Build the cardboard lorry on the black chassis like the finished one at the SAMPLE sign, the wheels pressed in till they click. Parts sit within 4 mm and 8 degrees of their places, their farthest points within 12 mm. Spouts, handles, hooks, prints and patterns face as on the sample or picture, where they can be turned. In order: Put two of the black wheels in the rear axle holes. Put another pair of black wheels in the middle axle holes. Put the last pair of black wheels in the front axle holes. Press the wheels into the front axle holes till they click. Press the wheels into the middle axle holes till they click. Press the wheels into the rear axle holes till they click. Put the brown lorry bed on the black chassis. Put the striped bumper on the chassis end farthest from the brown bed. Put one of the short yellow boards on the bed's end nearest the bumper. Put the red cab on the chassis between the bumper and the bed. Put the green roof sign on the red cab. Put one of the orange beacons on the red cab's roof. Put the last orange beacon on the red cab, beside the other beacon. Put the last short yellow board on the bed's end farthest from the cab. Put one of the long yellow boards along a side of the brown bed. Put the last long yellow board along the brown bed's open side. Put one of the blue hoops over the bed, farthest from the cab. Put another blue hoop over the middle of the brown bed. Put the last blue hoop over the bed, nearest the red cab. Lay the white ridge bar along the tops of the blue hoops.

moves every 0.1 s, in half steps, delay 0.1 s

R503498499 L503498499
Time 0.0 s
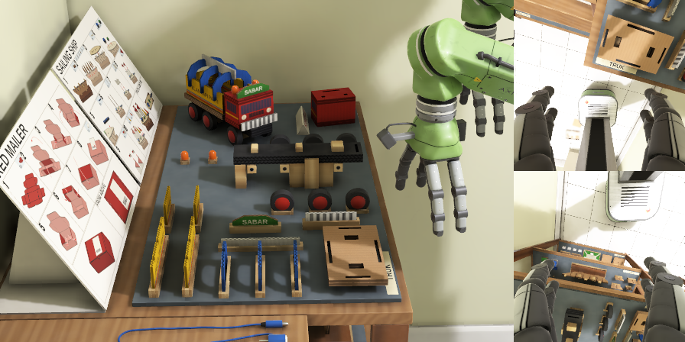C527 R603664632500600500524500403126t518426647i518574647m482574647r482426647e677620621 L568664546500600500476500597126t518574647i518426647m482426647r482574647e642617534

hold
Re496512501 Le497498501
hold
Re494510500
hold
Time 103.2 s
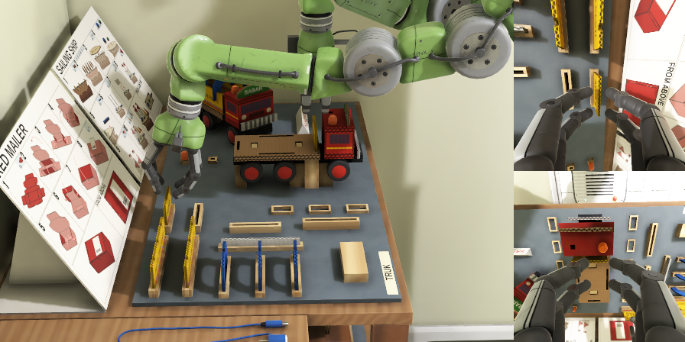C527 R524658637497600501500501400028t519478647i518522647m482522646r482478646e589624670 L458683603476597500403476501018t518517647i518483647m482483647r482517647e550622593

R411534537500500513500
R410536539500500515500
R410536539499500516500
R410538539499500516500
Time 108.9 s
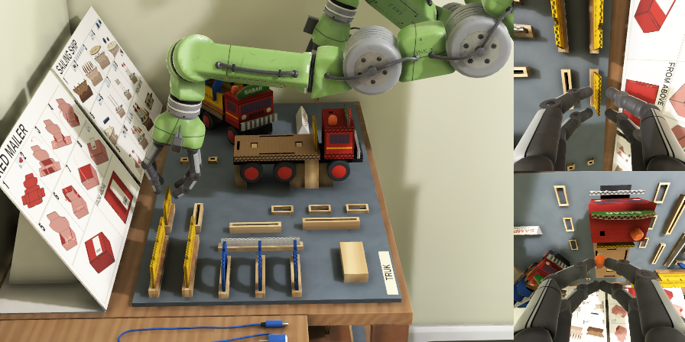C527 R529654649465594500500500400011t519488647i518514647m482506644r482494644e608637680 L458683603476597500403476501018t518517647i518483647m482483647r482517647e550621593

R527524494501500498500
R513526498
R504518499
hold
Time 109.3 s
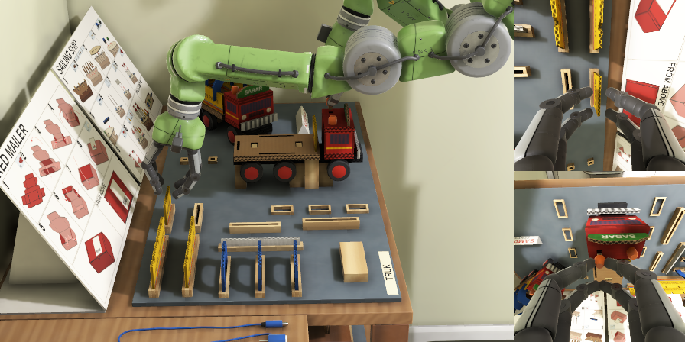C527 R533659648466594501500501400011t519488647i518514647m482506644r482494644e612638681 L458683603476597500403476501018t518517647i518483647m482483647r482517647e550621593

hold
R504498499
hold
hold
R502502501
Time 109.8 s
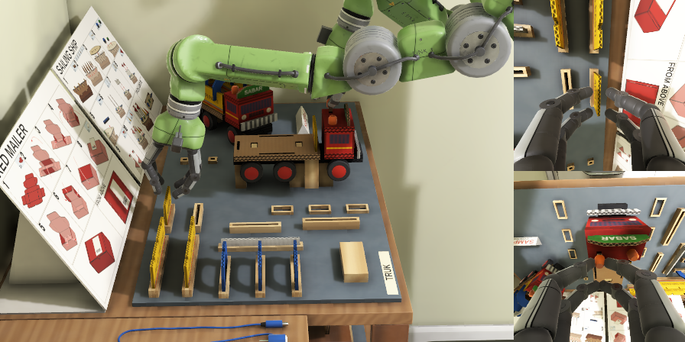C527 R533659648466594501500500400011t519488647i518514647m482506644r482494644e612638681 L458683603476597500403476501018t518517647i518483647m482483647r482517647e550621593

R502506501
R504506501
R504506501
R502506501
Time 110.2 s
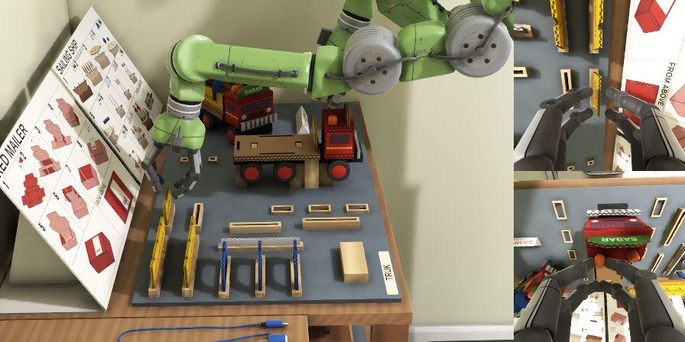C527 R533660648466594500500500400011t519488647i518514647m482506644r482494644e612639682 L458683603476597500403476501018t518517647i518483647m482483647r482517647e550621593

R502506501
hold
hold
hold
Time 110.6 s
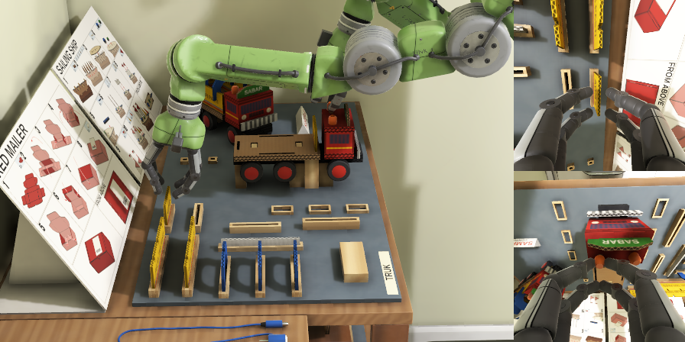C527 R533661648466594500500500400010t519488647i518514647m482506644r482494644e613639682 L458683603476597500403476501018t518517647i518483647m482483647r482517647e550621593

R502504501 L498510499
R500508500501500498500 L496522499502500501500
R500512500 L498534499
R502512501 L500544500
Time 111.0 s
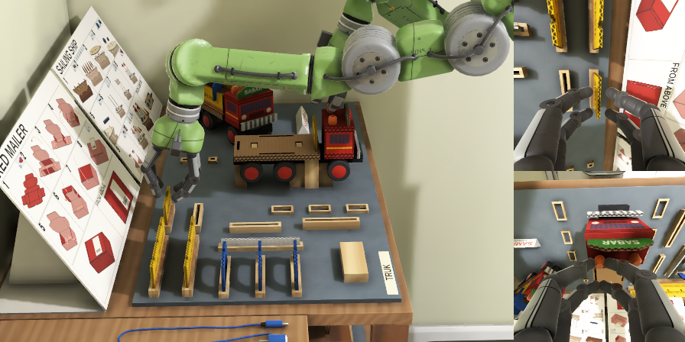C527 R533662648467594501500501400010t519488647i518514647m482506644r482494644e612640682 L457687603476597500403476501018t518517647i518483647m482483647r482517647e549621593

R502508501 L502540501
L502528501
L502514501
hold
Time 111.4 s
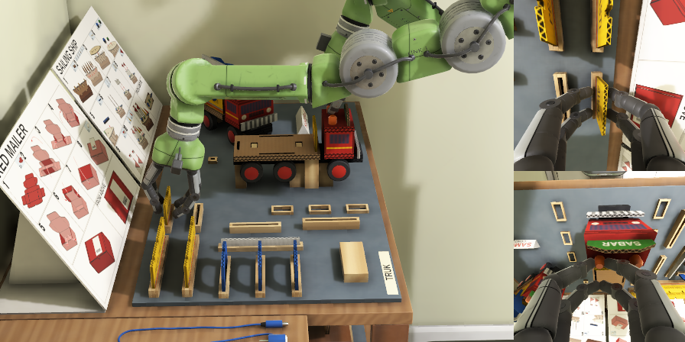C527 R533663648467594501499500400010t519488647i518514646m482506644r482494644e613640682 L457695603476597501403476501018t518517647i518483647m482483647r482517647e548622593

L503500499
hold
Rt500508497i500487495m500495498r500505498 Lt500497500i500504500m500504500r500496500
R502502501t500503499i500496499m500498499r500502499 Lt500495500i500506500m500506500r500494500
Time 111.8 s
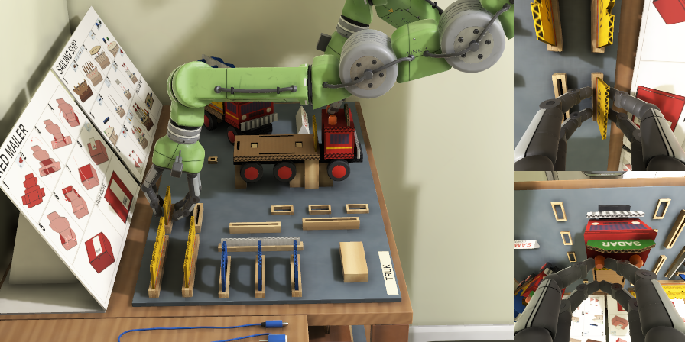C527 R533663648467594501499500400010t519488647i518514646m482506644r482494644e613640682 L457695603476597501403476501018t518517647i518483647m482483647r482517647e548622593

R502500501t500499500i500501500m500501500r500499500 Lt500495500m500506500r500494500
Rt500499500i500501500m500501500r500499500 Lt500495500i500506500m500506500r500494500
Rt500498500i500502500m500502500r500498500 Lt500495500i500506500m500506500r500494500
Rt500498500i500502500m500502500r500498500 Lt500495500i500501499m500501499r500494499
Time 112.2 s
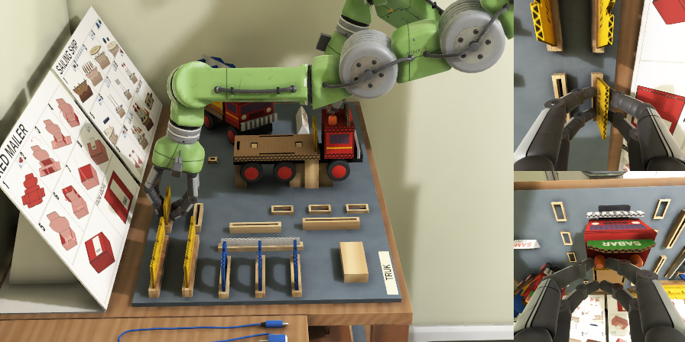C527 R533663648467594501500500400014t519486647i518516647m482507644r482492644e613640682 L457695603476597501403476501007t518511647i518488647m482488647r482511647e548622593

Rt500494500i500506500m500507501r500493501 L502498501t500495500r500497499
Rt500491500i500509500m500511502r500489502 Lt500495497i500511495m500511495r500491495
Rt500491500i500510500m500511502r500490502 Lt500490494i500520491m500520491r500483491
Rt500497500i500509501r500492502 Lt500486491i500526487m500526487r500477487
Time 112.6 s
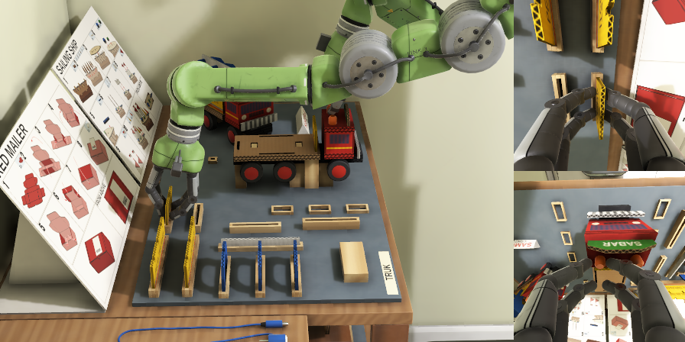C527 R532663648467594501500501400022t519480647i518519646m482513645r482486645e613640682 L457695603476597500403476501002t518507647i518489647m482489647r482507647e548622593

Ri500507501m500505501 Li500524488m500524488
Li500523489
Rt500501500 Li500522489m500522489
Ri500503501r500499500 L500496500
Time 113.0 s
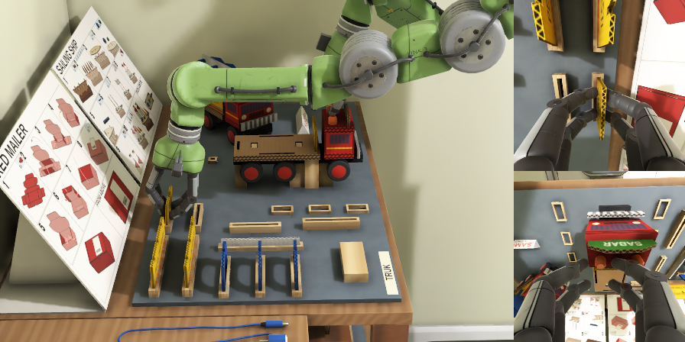C527 R533663648467594501500501400032t519477647i518526646m482521646r482479647e613640682 L457695603476597500403476501000t518507646i518492646m482492646r482507646e548623593

Ri500502501 L500494500
hold
R503500499i500501501
hold
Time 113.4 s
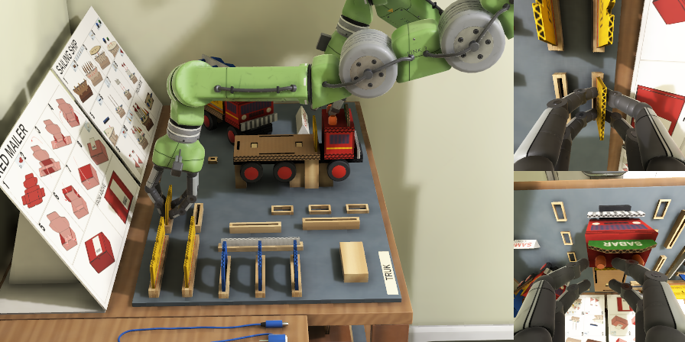C527 R533663648467594501500500400032t519478647i518526646m482522646r482478647e613640682 L457695603476597501403476501000t518507646i518492646m482492646r482507646e548622593

Ri500501501
R502492501i500500501 L500490500
R502480501 L500476500
R500464506500496500500t500494500i500505500m500506500r500494500 L505458504
R497454516501488498500t500488500i500510499m500512500r500488500 L511440512
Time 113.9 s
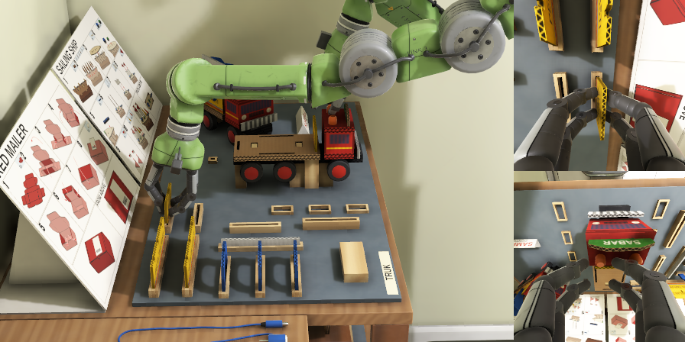C527 R533660648467594501500501400032t519478647i518526647m482522646r482478647e612638681 L457692603476597501403476501000t518507646i518492646m482492646r482507646e549622593

R492460531503480497500t500484500i500515499m500516500r500484500 L528440530499500502500
R490478545508472496500t500485500i500514500m500516500r500484500 L549448551
R488490553508466494500i500509500 L563458568499500502500
R488496553508464494500 L569460576499500502500
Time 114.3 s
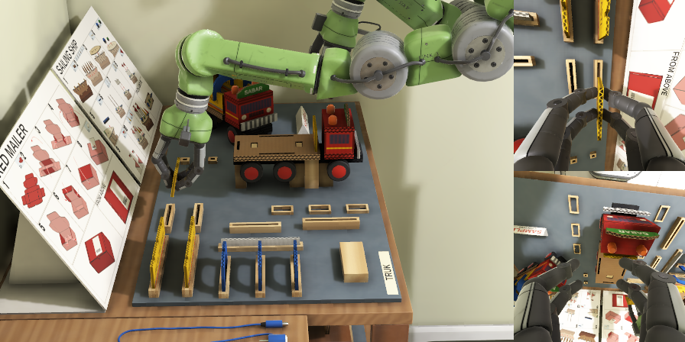C527 R531654655470595498517504402065t519460647i518541647m482539647r482461647e610635681 L464680611474597500403474501000t518507646i518492646m482492646r482507646e558625597

R486502552508464496500 L572464579501500503500
R486502552508464496500e489492503 L572464577501500503500e527512515
R486502552510464495500m500501500 L569466576499500502500e542514528
R488502553510466495500 L567466575499498504500
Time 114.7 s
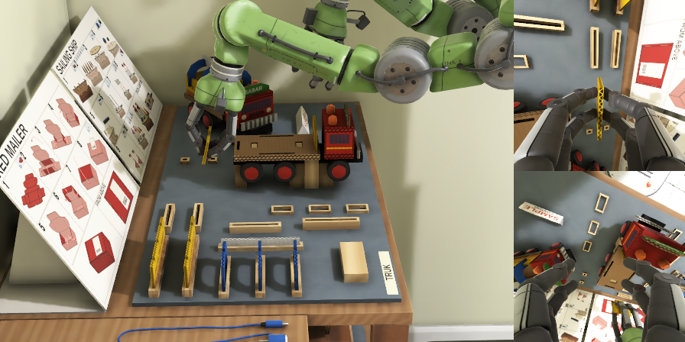C527 R527654667475597495544507410070t519457647i518543647m482542646r482458647e607634682 L478671627471596501404471501000t518507646i518492646m482492646r482507646e568629602

R486502552508466494500 L561480565
R486500552508464496500 L549498551500500500500
R486500552509464497500 L532516533
R486502552510464495500 L516526515
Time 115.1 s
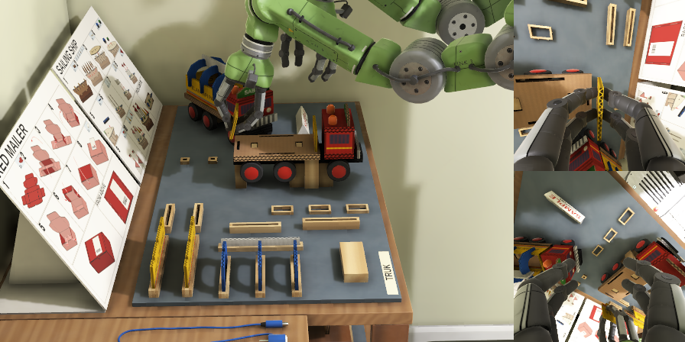C527 R524655679480598495566510426070t519457647i518543647m482543646r482458647e602633683 L490669640469595500405469500000t518507646i518492646m482492646r482507646e575632606

R486500550510464495500 L505524504
R486500550508466494500 L503512499502500501500
R486500550508466496500
R488500551508466496500
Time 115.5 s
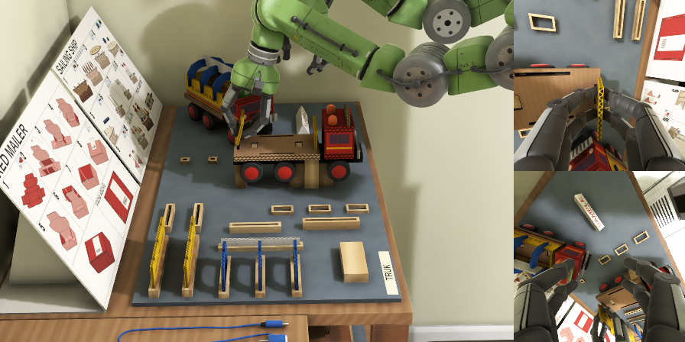C527 R521655689485599496582510444070t519457647i518543647m482543646r482458647e598631685 L491673641470595500405470500000t518507646i518492646m482492646r482507646e576633606

R488500551510466495500
R488500551510464495500
R489500543508470496500
R493500529505480497500
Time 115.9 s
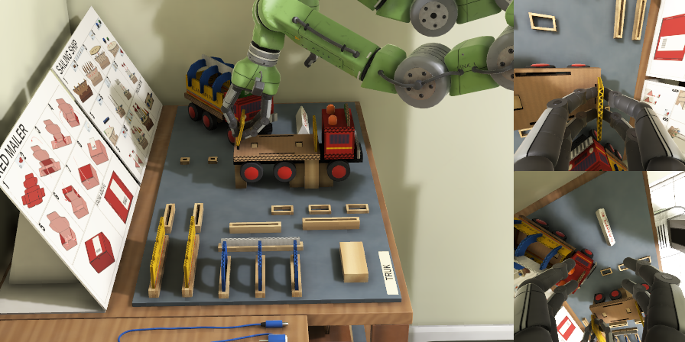C527 R518656702491600498595508471070t519457647i518543647m482543646r482458647e591627689 L491673641470595500405470500000t518507646i518492646m482492646r482507646e576633606

R497498516504488499500
hold
R503498499
hold
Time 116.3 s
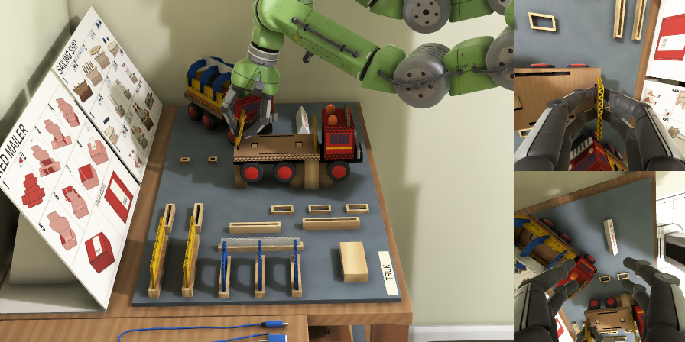C527 R517656705492600500597508479070t519457647i518543647m482543646r482458647e590627689 L491673641470595500405470500000t518507646i518492646m482492646r482507646e576633606

hold
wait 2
L503500499
R501498496 L503500497
L503500497
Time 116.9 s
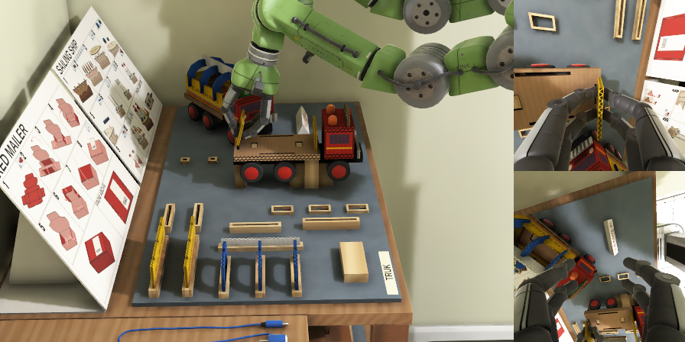C527 R517656705492600500597508478070t519457647i518543647m482543646r482458647e590627689 L491673641470595500405470500000t518507646i518492646m482492646r482507646e576633606

hold
hold
L501502498499500497500
L501504498499500496500
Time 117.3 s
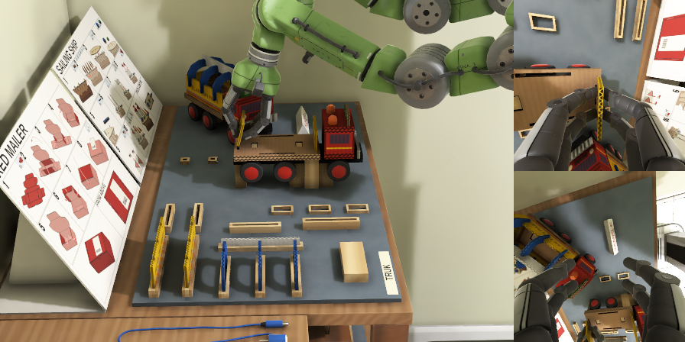C527 R517656705492600500597508478070t519457647i518543647m482543646r482458647e590627689 L491673641470595500405470500000t518507646i518492646m482492646r482507646e576633606

L501502498502500494500
L501502498502500494500
L501502498
L501502498
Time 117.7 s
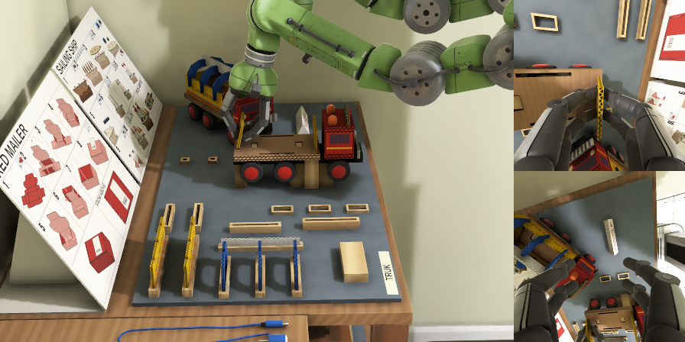C527 R517656705492600500597508478070t519457647i518543647m482543646r482458647e590627689 L491674641474597501403474500000t518507646i518492646m482492646r482507646e574632606

L503502497
L505502497
L507502498
hold
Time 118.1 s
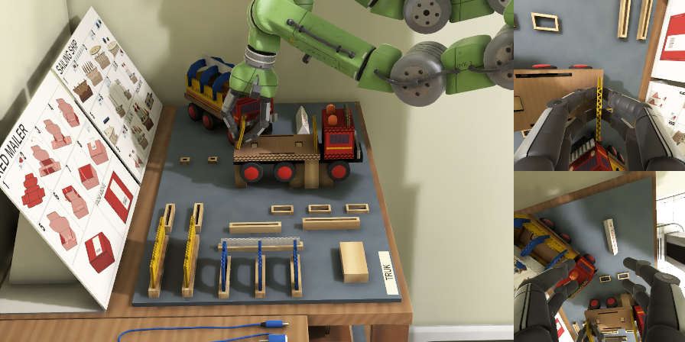C527 R517656705492600500597508478070t519457647i518543647m482543646r482458647e590627689 L491675641474596501404474500000t518507645i518492646m482491646r482507646e574633606

L501500498499500491500
L496500499500500481500
L492504498501500477500
L492506498501500477500
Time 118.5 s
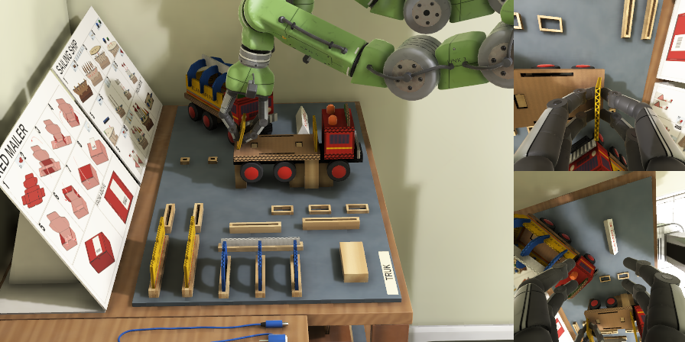C527 R517656705491600500597508478070t519457647i518543647m482543646r482458647e590627689 L491675641484599501401484500000t518506645i518491646m482491647r482506646e569628607

L494506498500500485500
L499506497500500494500
hold
hold
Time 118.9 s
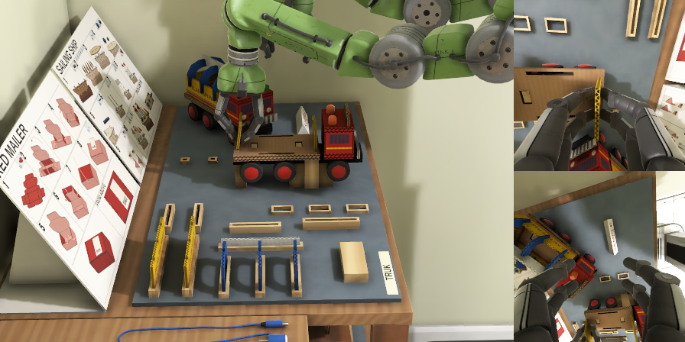C527 R517656705491600500597508478070t519457647i518543647m482543646r482458647e590627689 L490675641491600501400491500000t518506645i518491646m482491647r482506646e565625608

L503500499
L503494499499500502500
L503492499498500508500
L504492499498500512500
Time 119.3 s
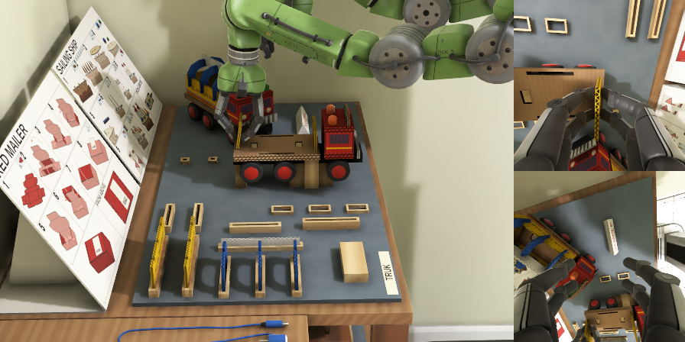C527 R517656705492600500597508478070t519457647i518543647m482543646r482458647e590627689 L490674641490600500400490500000t518506645i518491646m482491647r482506646e565625608

L506494500499500510500
hold
hold
hold
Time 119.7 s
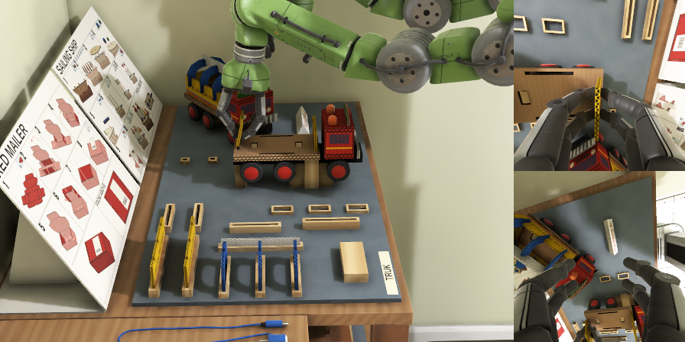C527 R517656705491600500597508478070t519457647i518543647m482543646r482458647e590627689 L490673641485599499401485500000t518506645i518491646m482491647r482506646e568627608

Lt500486493m500524488r500479489
hold
hold
L505502497
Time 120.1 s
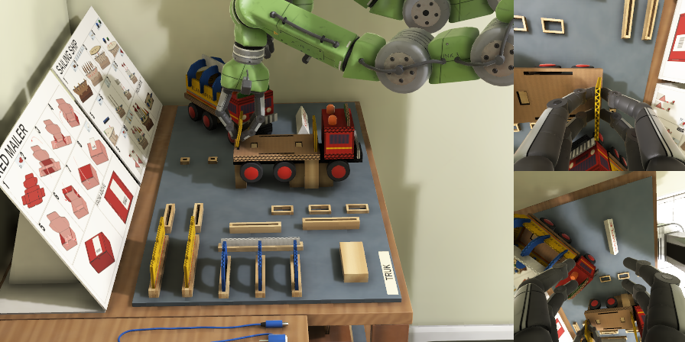C527 R517656705492600500597508478070t519457647i518543647m482543646r482458647e590627689 L490673641485599499401485500000t518507645i518491646m482491647r482506646e568627608

L503506497502500501500
L503506499
L501504498
L503502497
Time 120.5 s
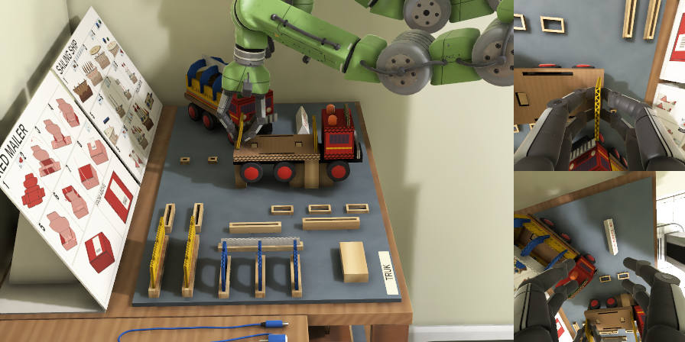C527 R517656705492600500597508478070t519457647i518543647m482543646r482458647e590627689 L490674641485599500401485500000t518507645i518491646m482491647r482506646e568628608

L505502497
L507502498
L507504498501500498500
L503504499499500489500
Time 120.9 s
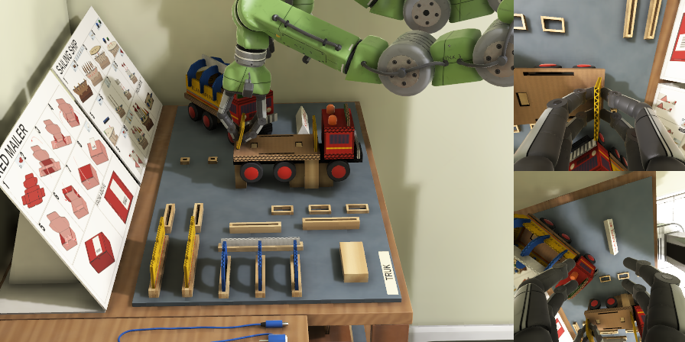C527 R517656705492600500597508478070t519457647i518543647m482543646r482458647e590627689 L491675641485599500401485500000t518506645i518491647m482491647r482506646e569628608

L497504497500500481500
L492506498499500477500
L490508497499500477500
L495508496500500485500
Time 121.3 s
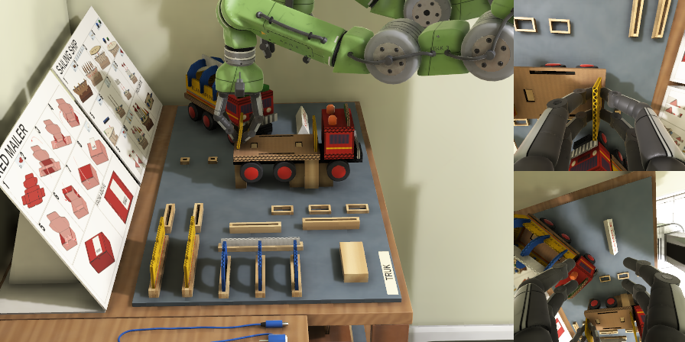C527 R517656705491600500597508478070t519457647i518543647m482543646r482458647e590627689 L490675641497600500400497500000t518506645i518491647m482491647r482506645e562623609

hold
hold
L503500497
L503492499
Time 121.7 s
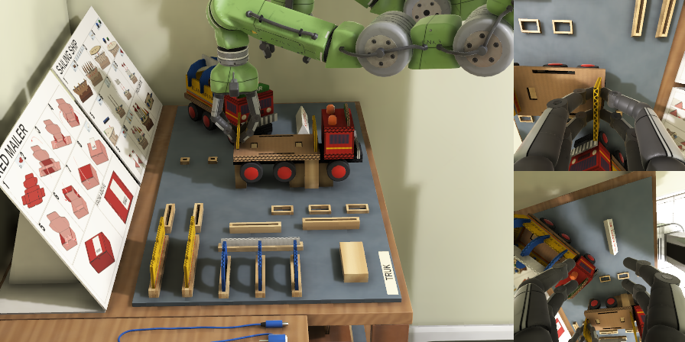C527 R517656705491600500597508478070t519457647i518543647m482543646r482458647e590627689 L490674641502600500400502500000t518506645i518491647m482491647r482506646e559620610

L503486499498500499500
L504482499497498503500
L508486502491490508500
L511492505484486512500i500523488m500525487r500479490
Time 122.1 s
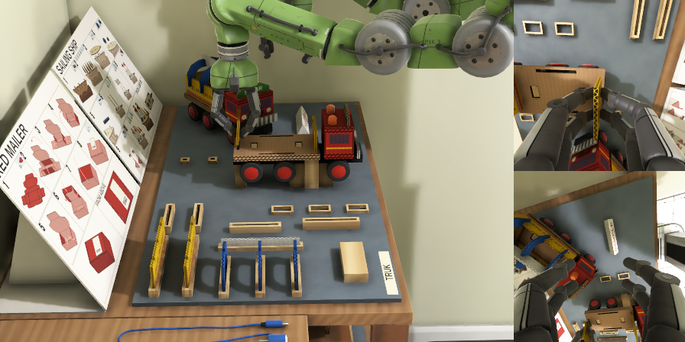C527 R517656705492600500597508478070t519457647i518543647m482543646r482458647e590627689 L490672641500600498400500498000t518506645i518491647m482491647r482506646e559619610

L511494505483486514500
L509498505486490510500
L506498502492494506500
hold
